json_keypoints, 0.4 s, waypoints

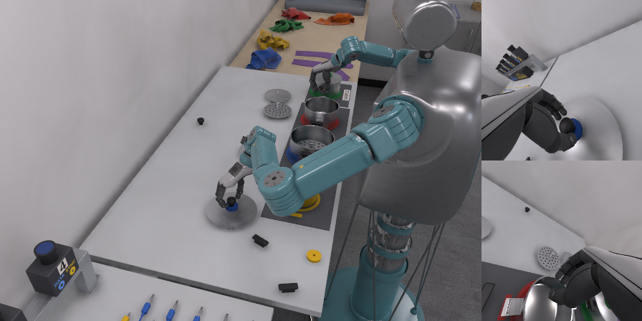R 439 -303 1023, 0 0 -100, 97 -23 0, 22, tips 15 28 125, 21 66 125, 4 65 125. L 464 320 904, 1 0 -100, -38 -93 0, 38, tips 15 -21 124, 21 -73 125, 4 -74 125. Base. Camera -79 1145 1796, 42 -68 -60, -85 -52 0
{"right": {"points": [439.6, -303.0, 1143.1, 419.0, -297.8, 1023.2, 459.7, -307.5, 1023.1], "thumb": [15.5, 28.5, 124.7], "index": [21.0, 65.6, 125.3], "middle": [4.3, 65.0, 125.4]}, "left": {"points": [463.5, 320.1, 1023.5, 453.6, 292.9, 903.5, 475.4, 346.2, 903.5], "thumb": [14.9, -20.6, 123.8], "index": [21.5, -72.8, 125.1], "middle": [4.4, -73.5, 125.0]}, "base": [0.0, 0.0, 0.000]}

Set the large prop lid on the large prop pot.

{"right": {"points": [438.1, -301.9, 1142.7, 418.4, -297.3, 1022.6, 459.1, -306.6, 1022.8], "thumb": [15.4, 28.6, 124.8], "index": [21.1, 65.4, 125.2], "middle": [4.3, 64.9, 125.8]}, "left": {"points": [462.4, 319.1, 1023.2, 454.1, 293.7, 903.4, 470.4, 342.9, 903.0], "thumb": [14.9, -24.6, 123.8], "index": [21.5, -68.8, 125.1], "middle": [4.4, -69.5, 125.0]}, "base": [0.0, 0.2, -0.001]}
